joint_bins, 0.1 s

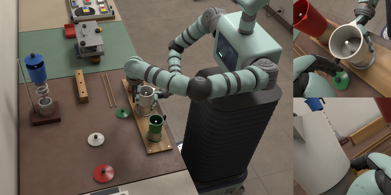R joints 29 32 -68 107 112 73 -29, 463 -25 47, 63 74 -23, 76 -65 0, 63, tips 14 5 105, 19 79 107, 5 80 105. L joints 97 32 -84 69 -99 89 108, 531 41 175, 8 43 -90, 16 88 44, 81, tips 13 15 101, 18 -93 102, 3 -92 103. Torso joints 271. Base. Camera 806 995 1177, -23 -67 -70, -96 28 4

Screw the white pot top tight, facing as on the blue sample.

128 128 128 128 128 128 128 150 128 128 128 128 129 128 128 128 128 126 132 134 135 131 125 135 218 128 132 127 128 125 127 128 127 128 128 128 128 128
